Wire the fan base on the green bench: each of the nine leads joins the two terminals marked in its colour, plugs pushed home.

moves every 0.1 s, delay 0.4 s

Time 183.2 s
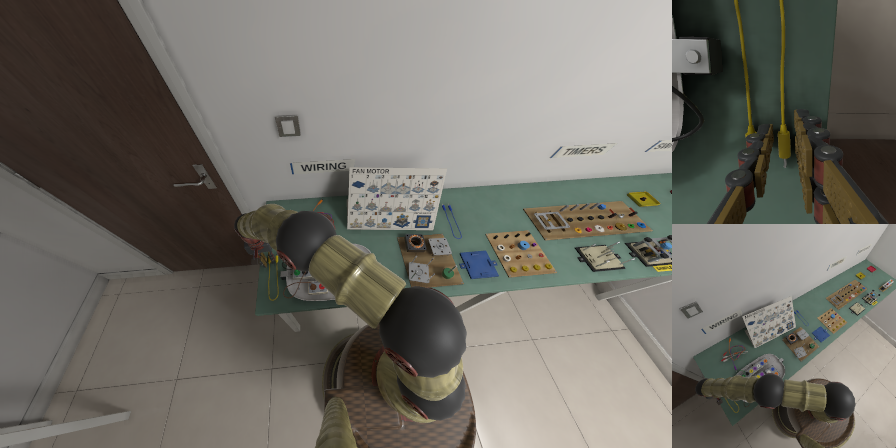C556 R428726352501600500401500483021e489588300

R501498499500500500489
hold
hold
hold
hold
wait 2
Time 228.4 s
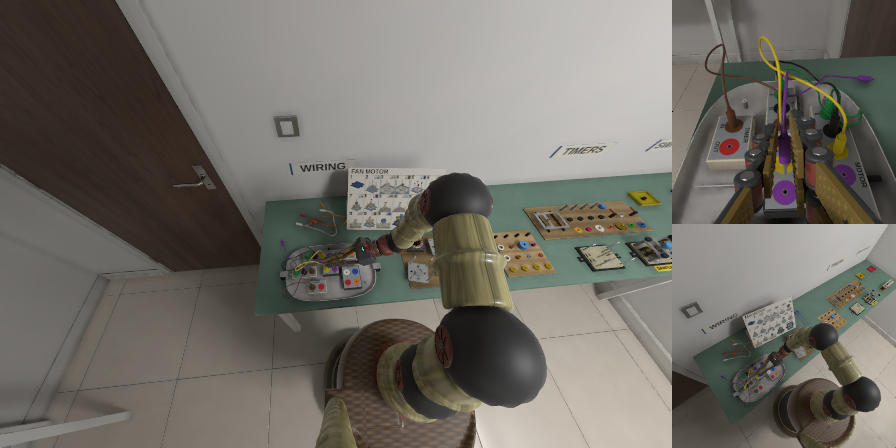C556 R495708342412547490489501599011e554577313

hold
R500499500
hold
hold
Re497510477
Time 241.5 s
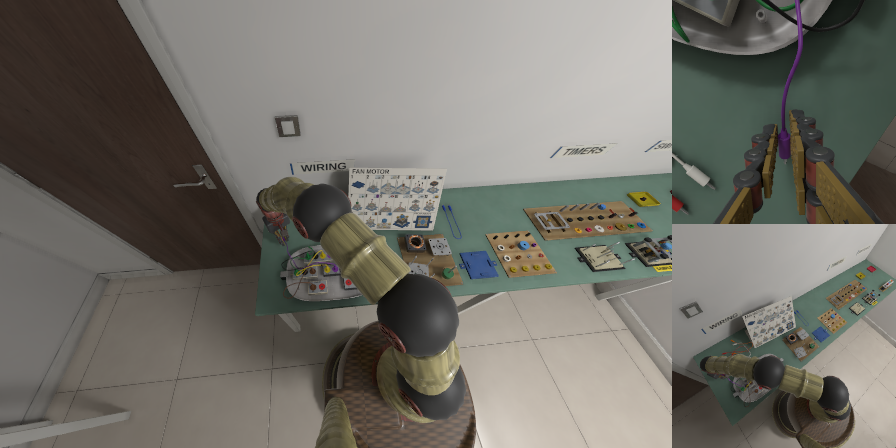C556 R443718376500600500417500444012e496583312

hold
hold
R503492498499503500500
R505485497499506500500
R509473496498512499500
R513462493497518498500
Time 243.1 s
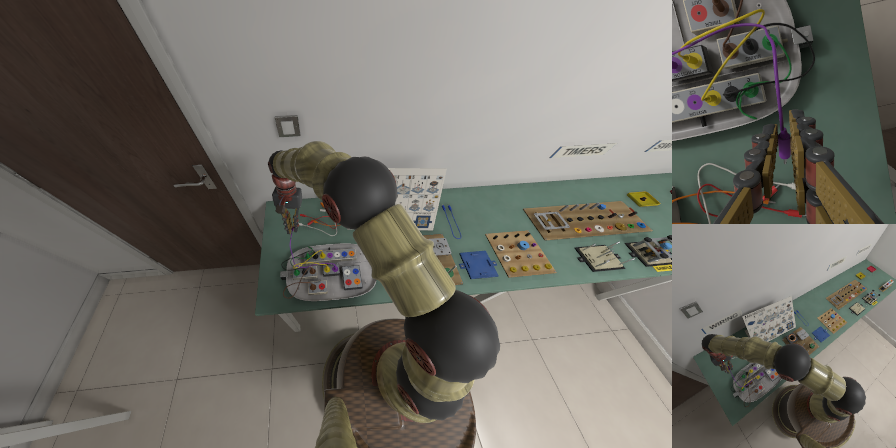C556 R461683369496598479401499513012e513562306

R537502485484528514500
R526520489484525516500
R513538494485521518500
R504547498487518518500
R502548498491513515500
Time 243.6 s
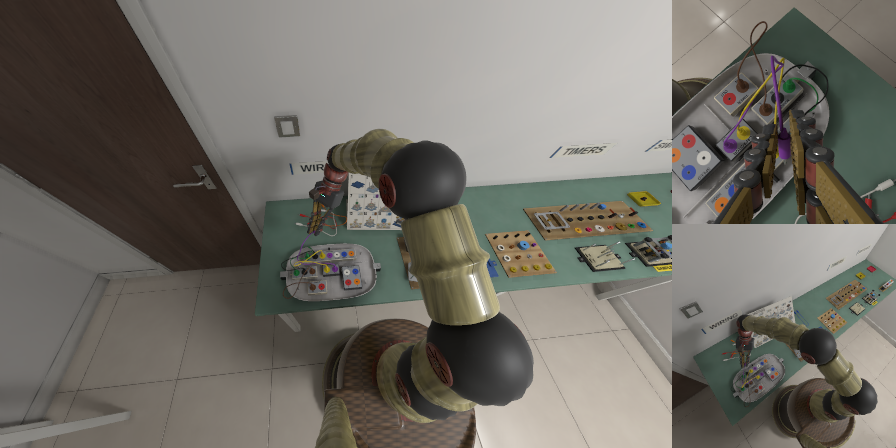C556 R484674360464584460424499565012e533555304

R503543498495508510500
R504536498498504505500
R504531499
R503522500501501500500
R502514500
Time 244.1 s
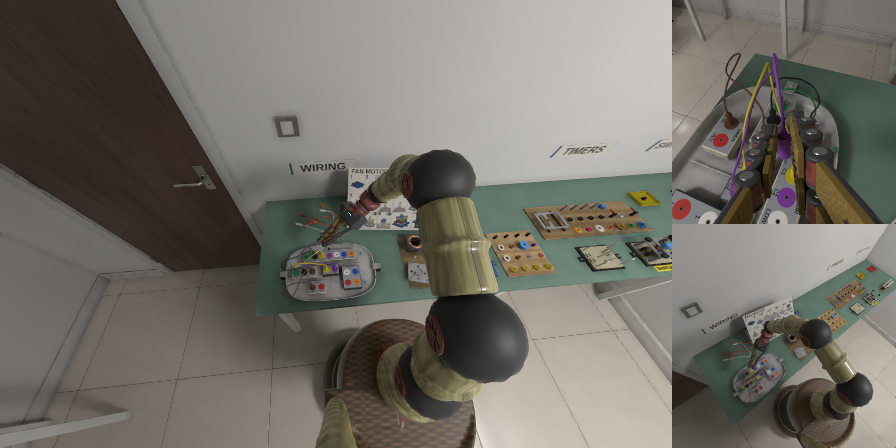C556 R490693357428558461453500588012e544570318

R502506499
hold
hold
hold
R502502500
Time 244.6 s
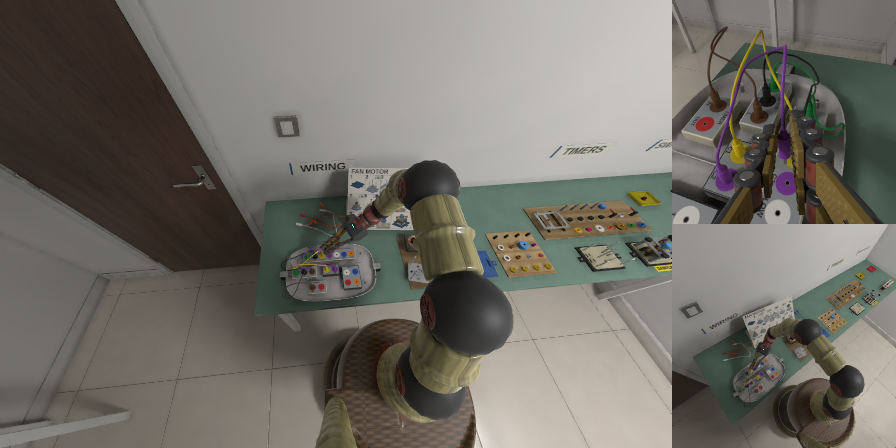C556 R491708357424553463456500590012e546581326

R504505502
R505506502
R504505502
R503502500
Re500511495
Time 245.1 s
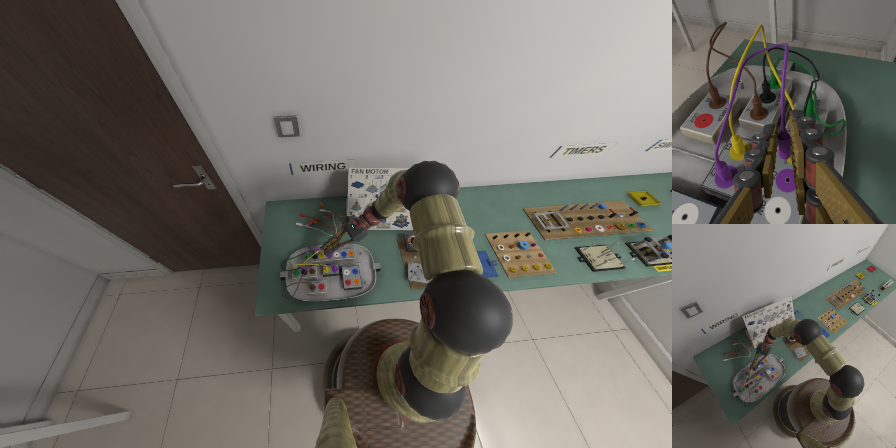C556 R492709357424554463456500590012e546582327

hold
hold
hold
R503500501
R505502501
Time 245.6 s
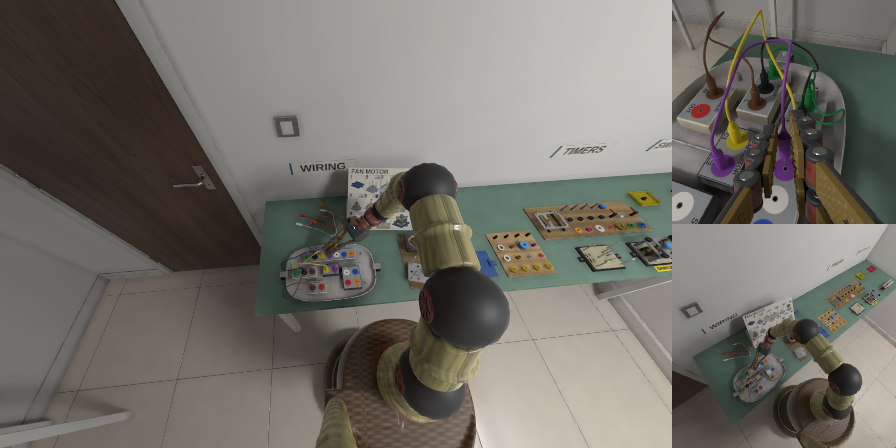C556 R493711358424554463456500590012e547585327

R503505500
R499506498
R498505498
R500503498
R502502499
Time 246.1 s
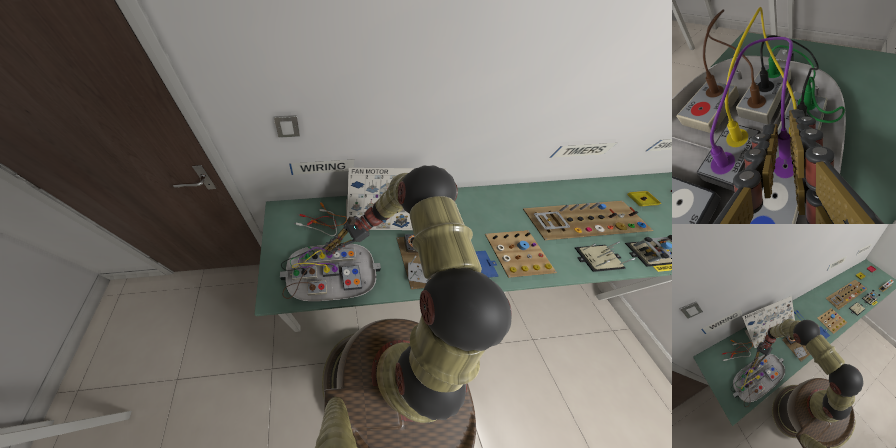C556 R494712359424554463456500590012e547586327

R504502500
R505502501
R506501502
hold
hold
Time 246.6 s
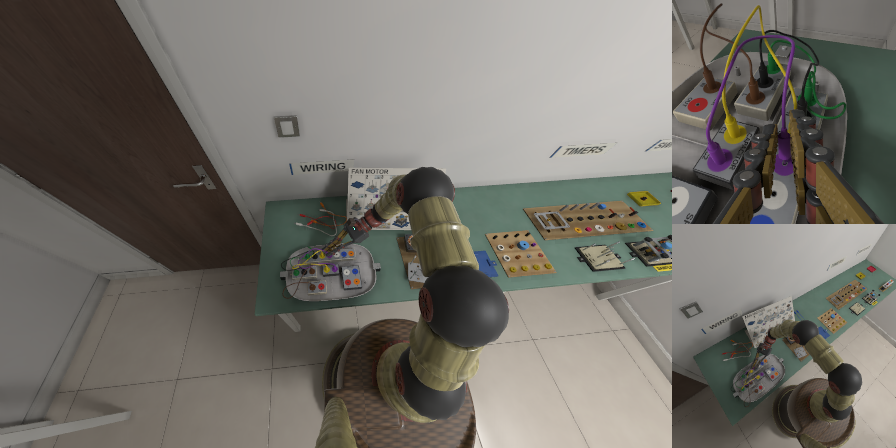C556 R493714359424554463456500590012e547587329

R501500499
hold
hold
hold
R501499499500500500494
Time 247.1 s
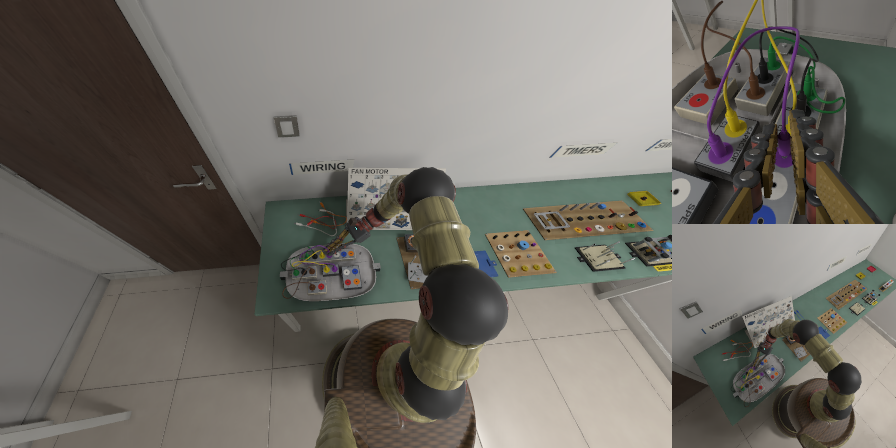C556 R495715359424553463456500590012e548588329

R501499499500500500494e499505497
R501499499501500499494
R501499498501500499500
hold
R501499499
hold
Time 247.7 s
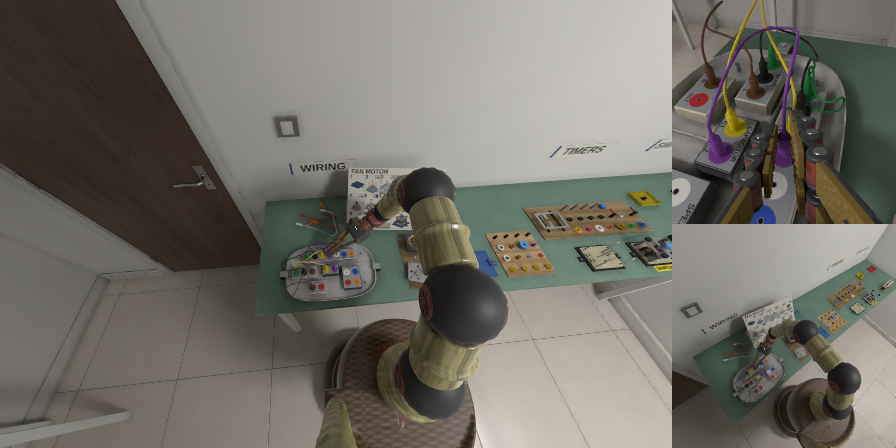C556 R495715359424553463456500590012e548588329

hold
hold
hold
R501500499
R501504499
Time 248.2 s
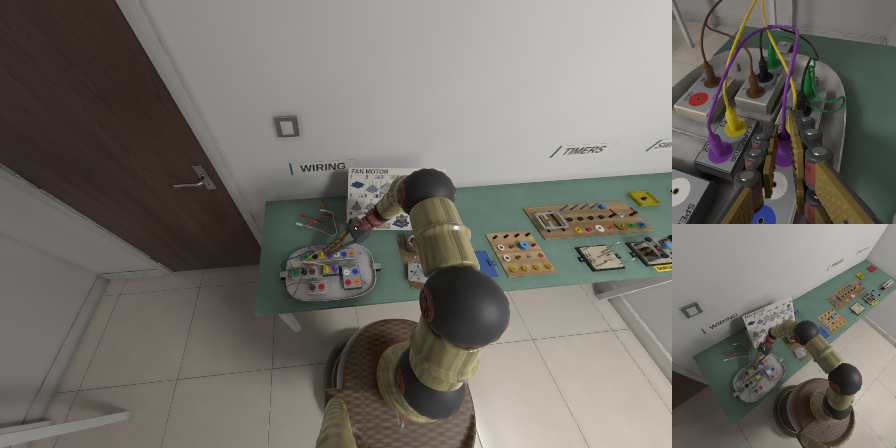C556 R495715359424554463456500590011e548588328

R501507499
R501510499
R500511500
R500510499
hold
R499507499
hold
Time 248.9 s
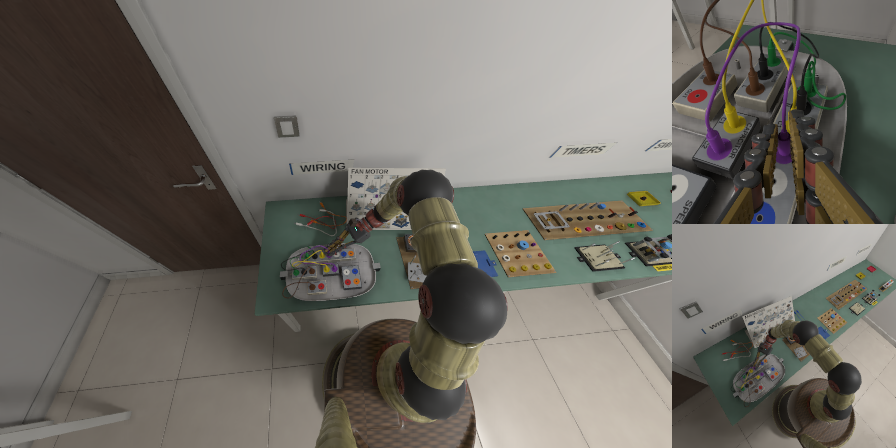C556 R495717360424553463456500590011e548590330

hold
R499504499
R499501499
R500499499
R500497500
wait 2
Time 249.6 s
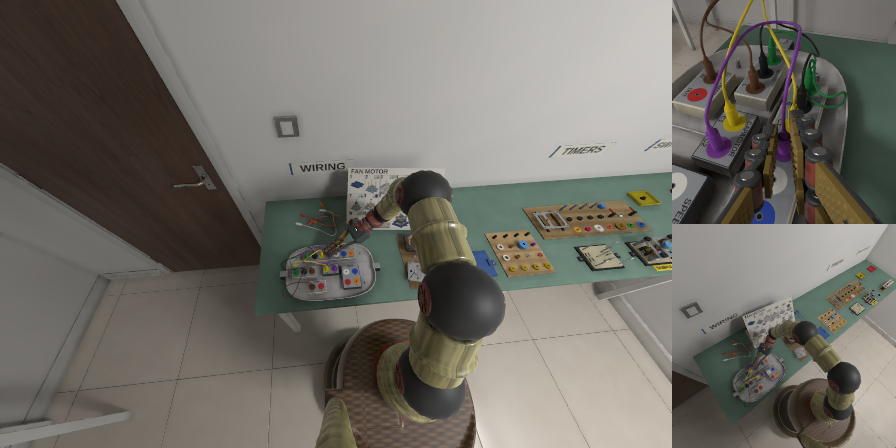C556 R495717361424553462456500590011e548591332

R500498500501500500510
R500499500
hold
hold
hold
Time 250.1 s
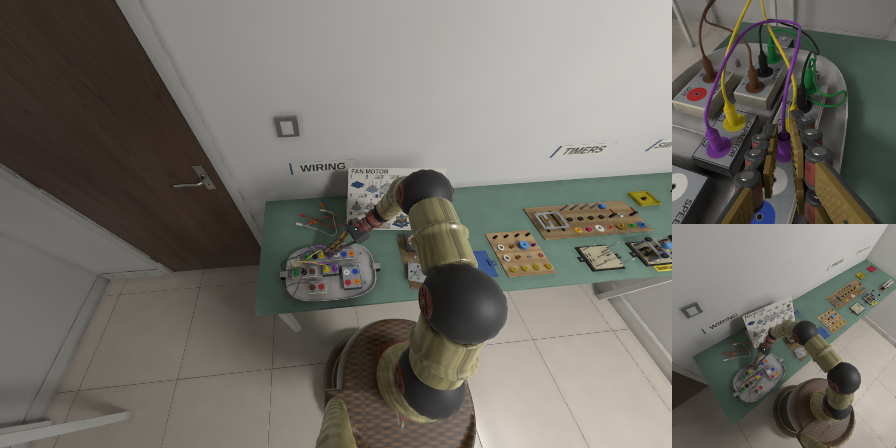C556 R495717359425554463456500590011e548590329

hold
hold
R502497499
R505492501
R510486503
R516479506
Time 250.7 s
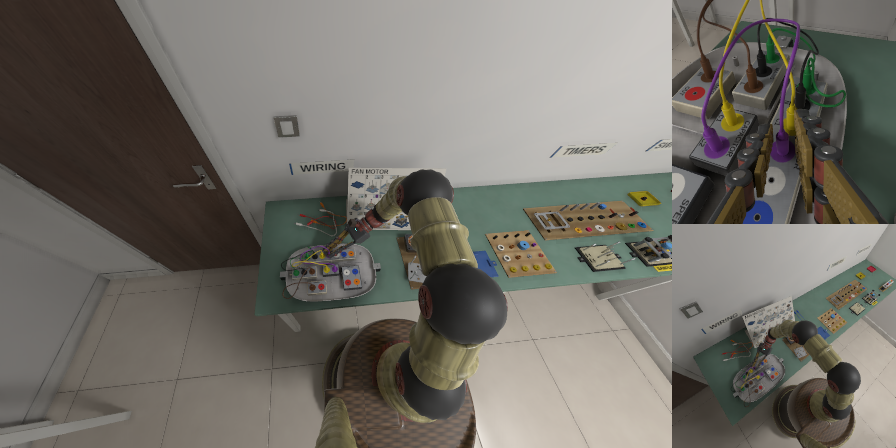C556 R495717359425554463456500590021e548590329

R520475508
R518474510500498500500
R512477510500494498500
R499482513502487496500
R486488514505479493500
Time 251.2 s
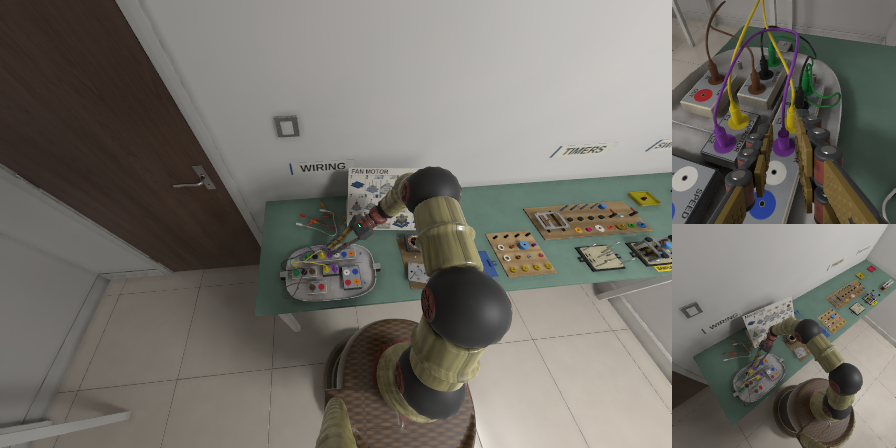C556 R499711362425554463456500590021e550587328

R475491516507472491500
R471489519509468490500
R470488519511467491500
R471487518512466492500
R473488517513466494500
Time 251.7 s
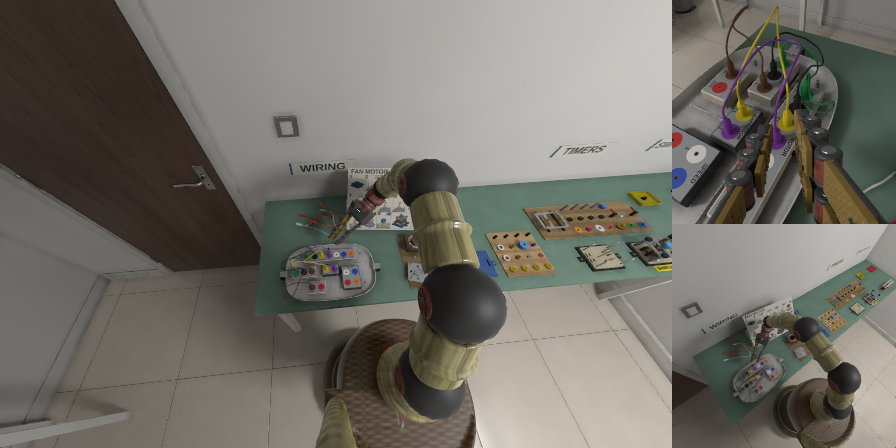C556 R499702369438561451437500578021e547583329

R473488518514466496500
R473489518514467498500
R473488518514467499500
R475489518514467501500
R475488518515466502500
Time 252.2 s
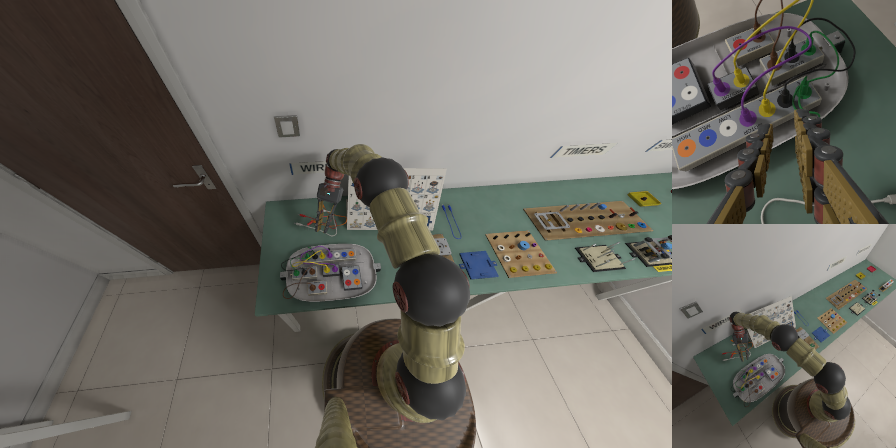C556 R485697379483579441404500527021e525586333

R475489517514466504500
R475489517513466506500
R476489518513467508500
R476488519512467509500
R477488519511467510500
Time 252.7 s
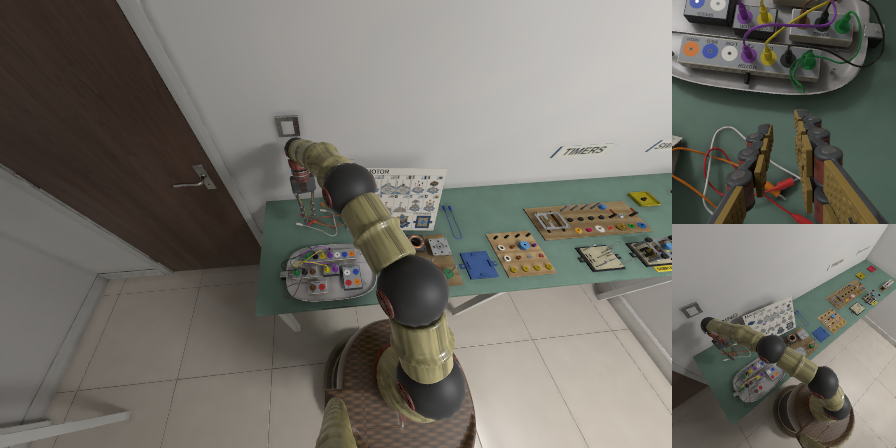C556 R471692389513592462406500467021e509586329

R478490519509467511500
R480491518507470511500
R483492515506474510500
R487495511504481508500
R491499507502487506500
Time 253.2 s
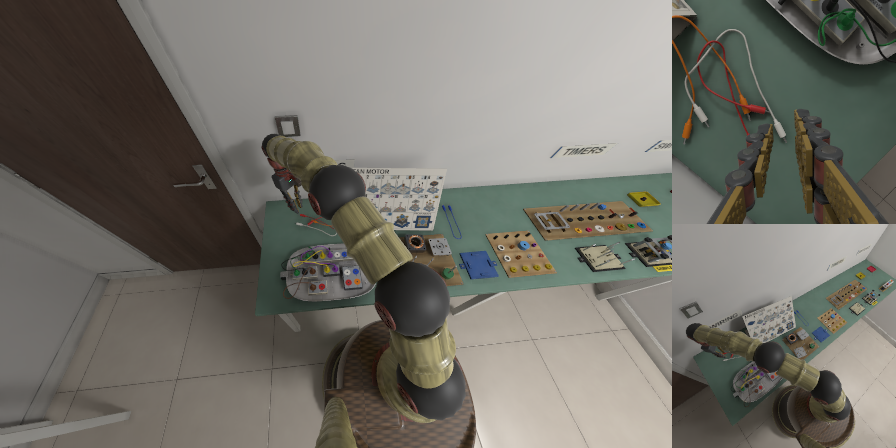C556 R458687399513599490441500419021e503581323

R496505503501493503500
R499507501
R501505498
hold
Re500513501
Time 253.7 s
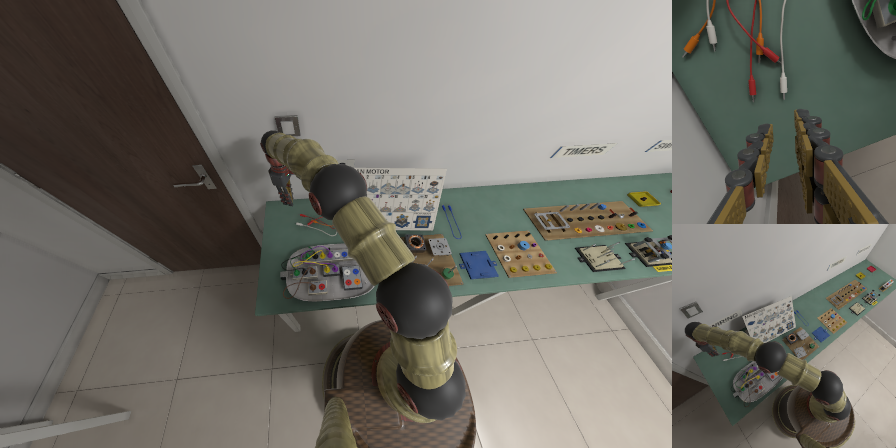C556 R450686406501600499475500403021e503580322

hold
hold
R503504499
R506513498
R510527496
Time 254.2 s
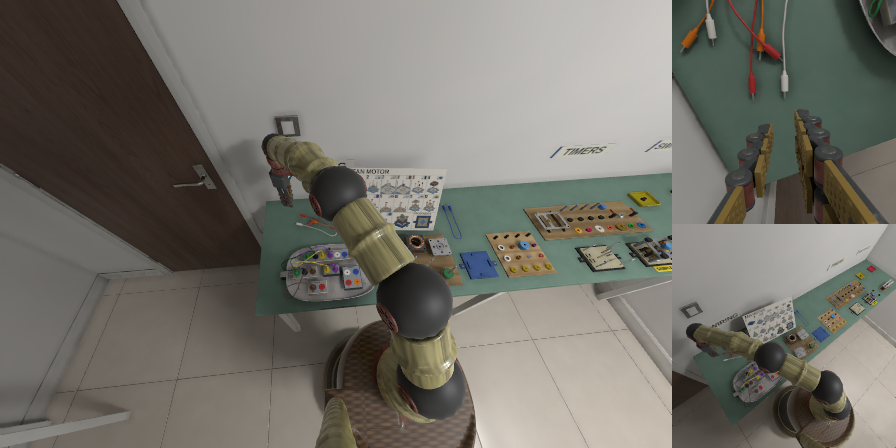C556 R450689406500600500476500403021e503581322

R513537495500501500500
R515546494500502500500
R516548494501502501500
R515546494
R512541495501501500500
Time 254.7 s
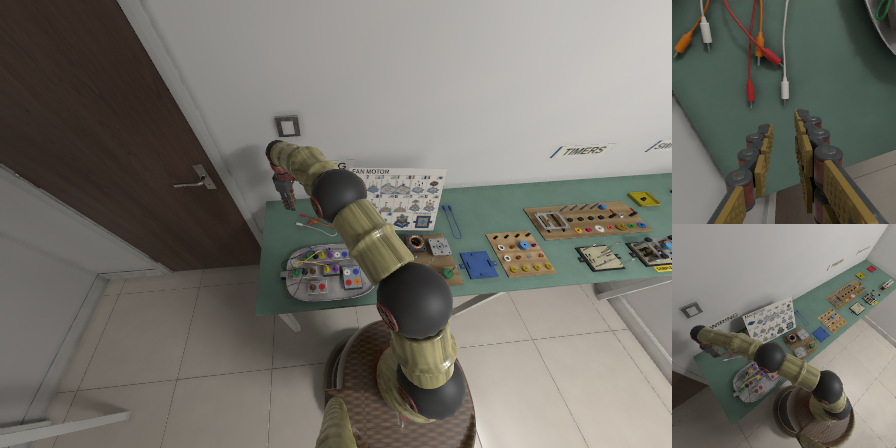C556 R452697405500600499476500403021e503584323

R507532497
R503526498
R501517499
R501511499
R501504499
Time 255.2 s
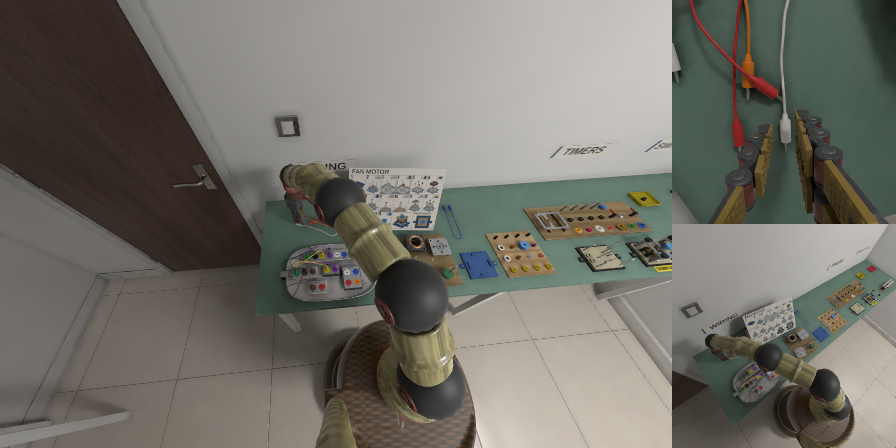C556 R459721403500600500473500404021e504592326

Re499514502
hold
hold
R501498499500500500489
hold
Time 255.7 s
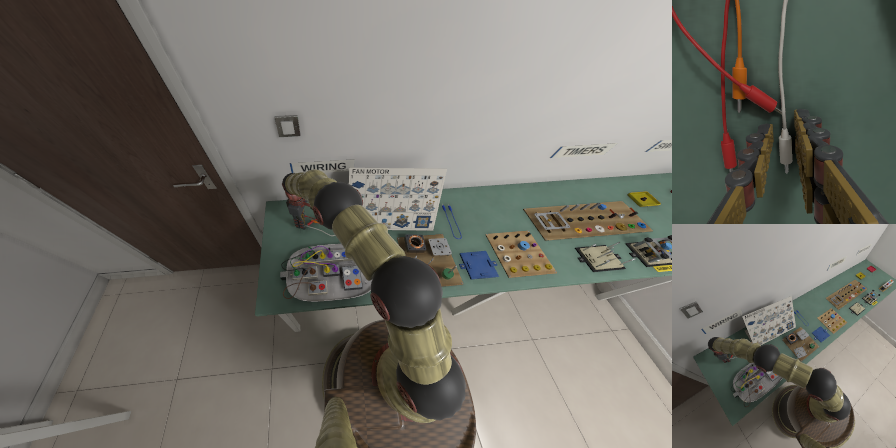C556 R459728403500600500473500404021e503598328

hold
hold
hold
hold
hold
hold
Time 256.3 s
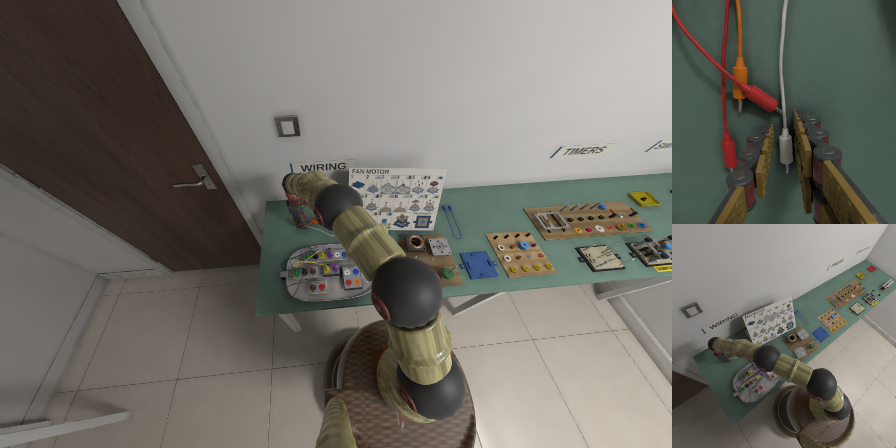C556 R459728403500600500473500404017e503599327

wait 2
R501497499
R501492499
R501486499
R501478499
R502475498
R501478499
R501486498
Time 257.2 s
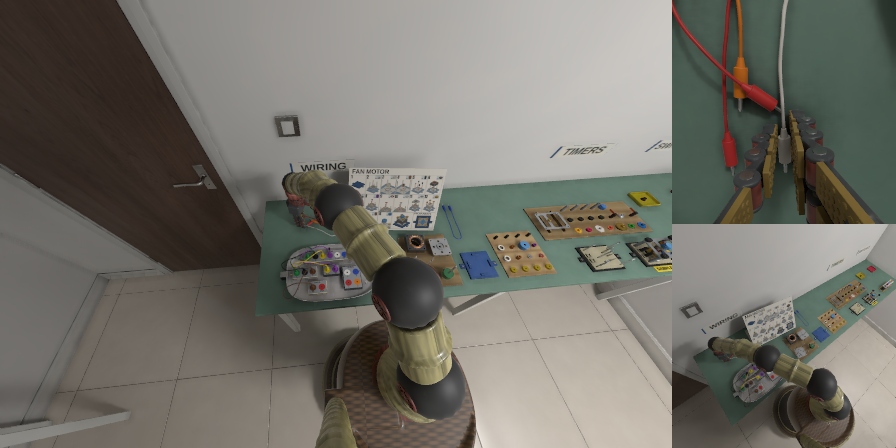C556 R459727403500600500473500404012e503598327

R501493499
hold
hold
hold
R502491499
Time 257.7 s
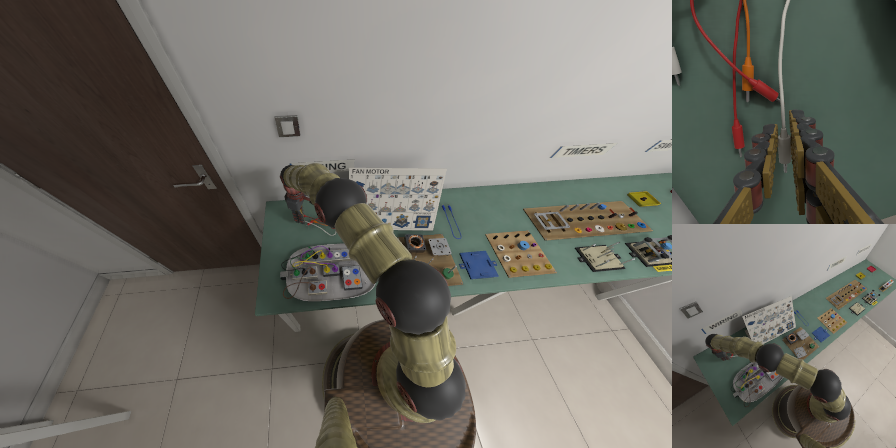C556 R459718403500600500473500404012e504592325

R502482499
R504469500500501501500
R506460500500502501500
R509452503500505500500
R512450504500509500500
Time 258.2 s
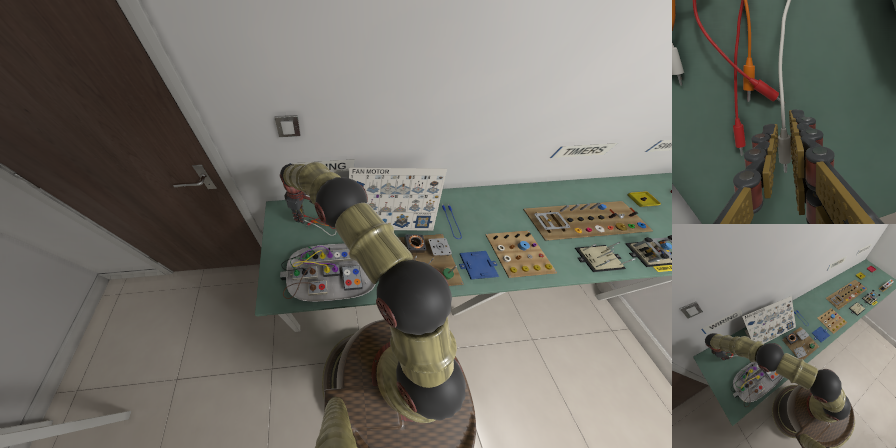C556 R459716403500600500473500404012e505592325

R516449506499513500500
R518449506499516500500
R519447507500518500500
R519447507500519500500
R517447506499520500500
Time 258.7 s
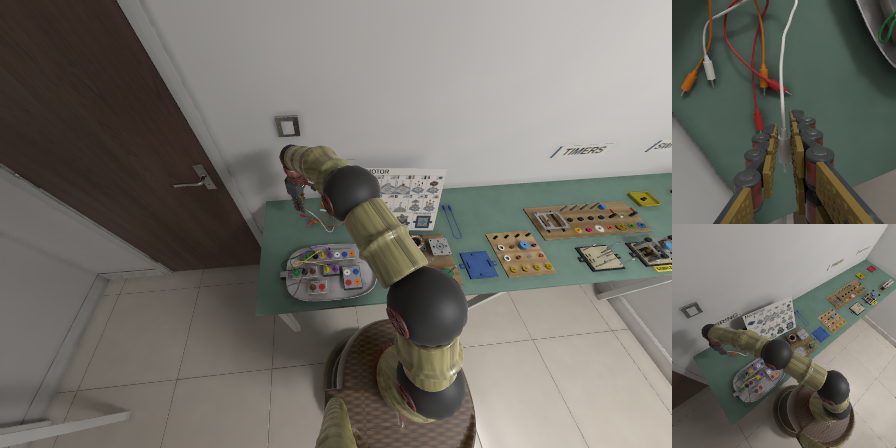C556 R463695405499600501464500407012e509580321

R516448506499521500500
R516448506500521499500
R515447505500522499500
R514445504500523500500
R513446504499524500500
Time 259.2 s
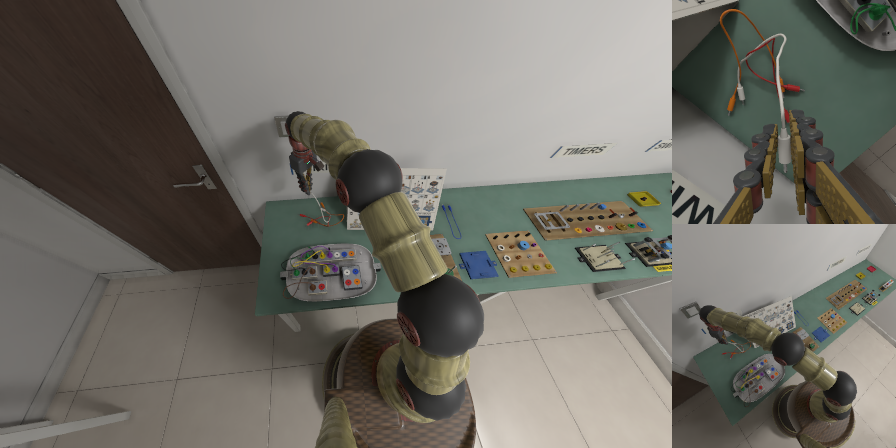C556 R472668409499600500435500424012e516569318

R513446504499524500500
R512447504500524500500
R512448504500523500500
R511451503500522500500
R510459502500518500500
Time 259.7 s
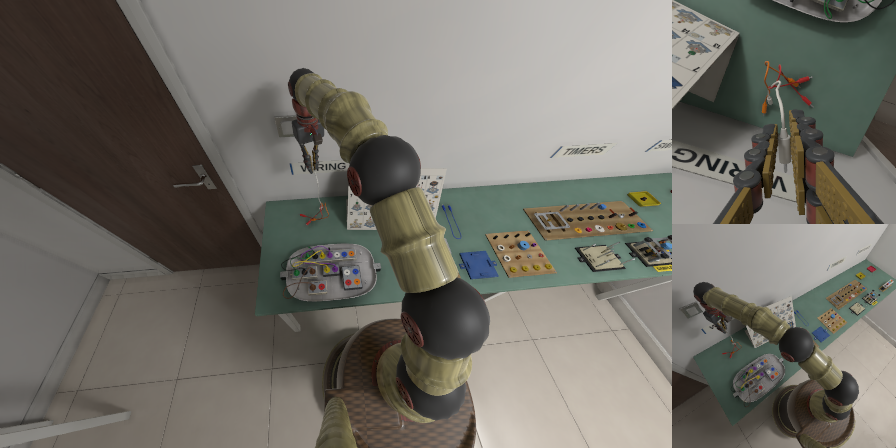C556 R478641413500600500410500457012e520560315

R508468501499514500500
R505478500499510500500
R504486500500506500500
hold
R502496498
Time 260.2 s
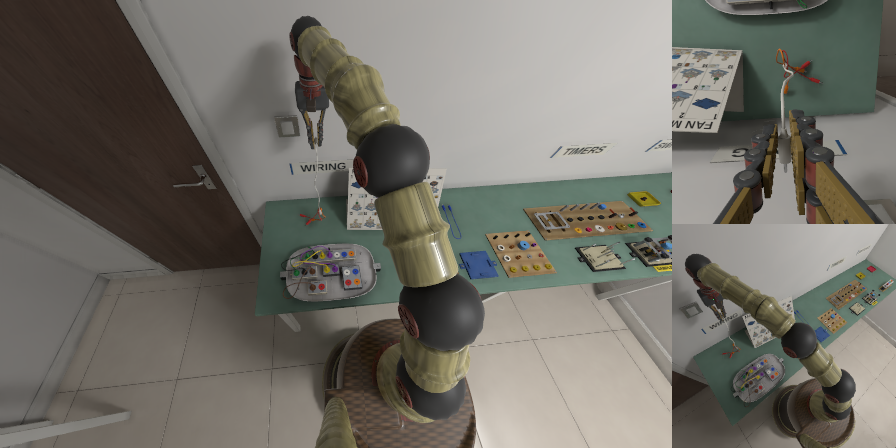C556 R483618415500600501400500494012e522557316

R501498498500500500500
hold
hold
hold
hold
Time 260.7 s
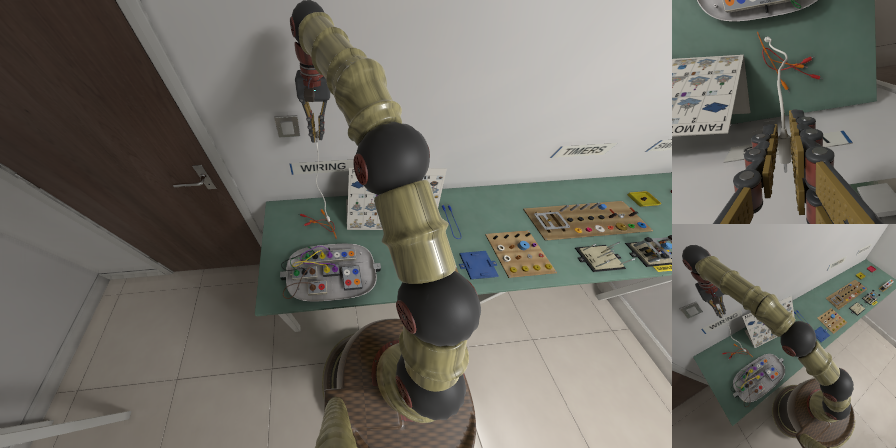C556 R484613415500600500400500501012e523556317

hold
hold
hold
hold
hold
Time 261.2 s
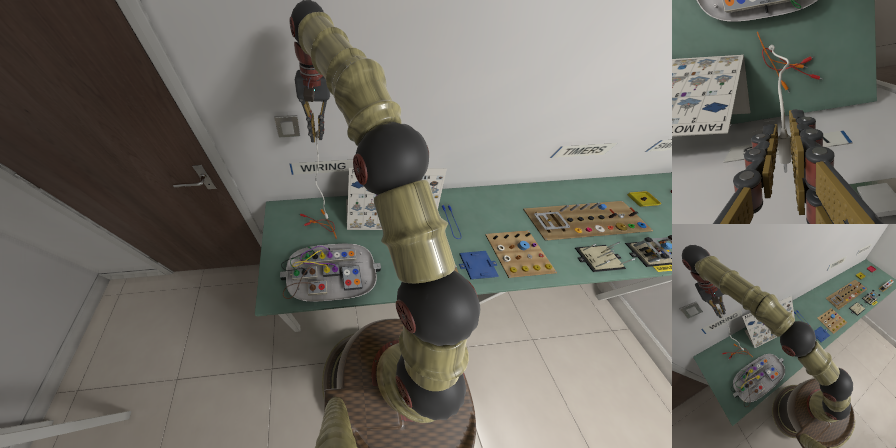C556 R484613416500600500400500501012e522557317

hold
hold
hold
hold
hold
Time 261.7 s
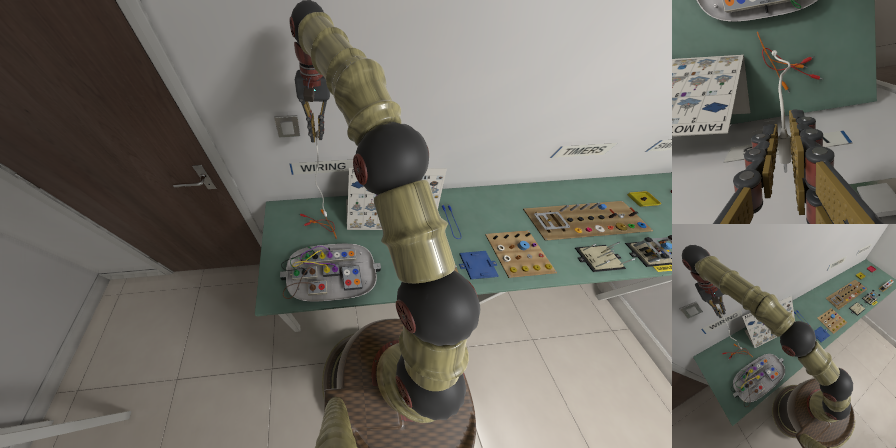C556 R484613416500600500400500501012e522557317

R501498497500508500500
R500497494500517500500
R495497487500527500500
R490497481500535501500
R487498476500539501500
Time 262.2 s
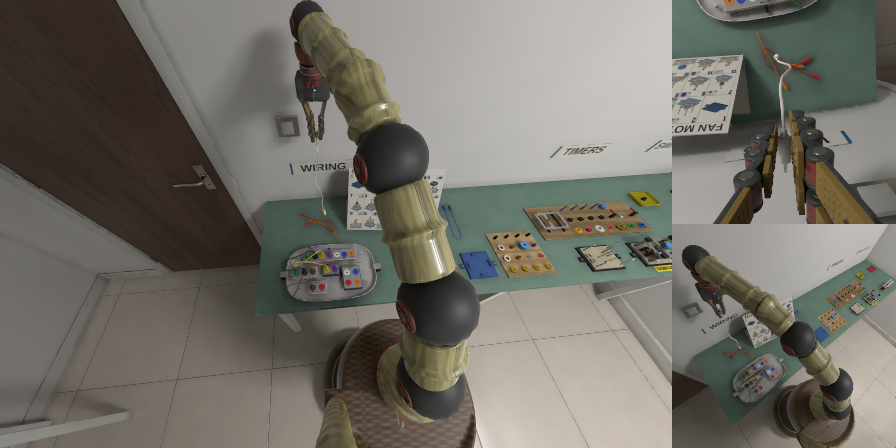C556 R484613416500600500400500502012e522557317

R487499475500540500500
R488505476499540500500
R488513477499540501500
R486529475499541501500
R481542472500539501500
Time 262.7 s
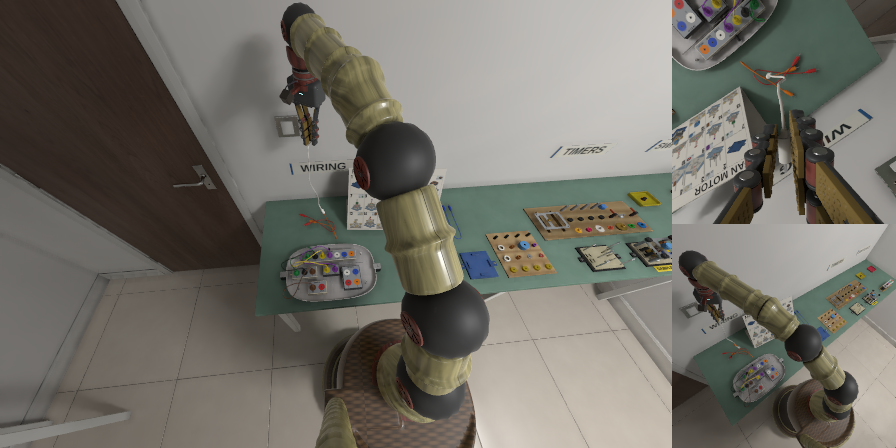C556 R479613408500600501417500555012e522553311

R478552473500531500500
R479556476500522501500
R491558478499512507500
R506556478498504515500
R523548475497501522500
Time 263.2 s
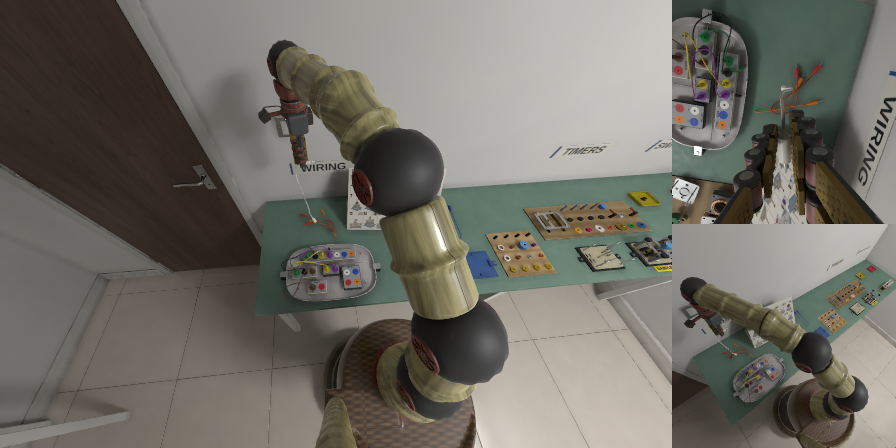C556 R471627395500600500473500596012e521549302

R532541472497500528500
R535540470497500530500
R535543470497500531500
R533547471497500530500
R533549472498501530500
